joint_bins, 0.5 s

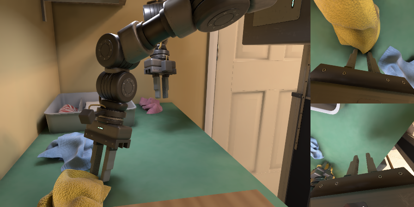R joints 85 24 -100 108 -65 -5 52, 468 -89 143, -1 26 -96, -87 -47 -12, 23. L joints 76 2 -115 43 -62 -10 -1, 668 184 17, 23 21 -95, 68 -73 0, 29. Torso joints 782. Base. Camera 617 674 301, -16 -96 -24, -99 16 0

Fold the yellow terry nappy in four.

128 128 128 128 128 128 128 53 128 128 128 127 128 128 127 49 128 128 128 128
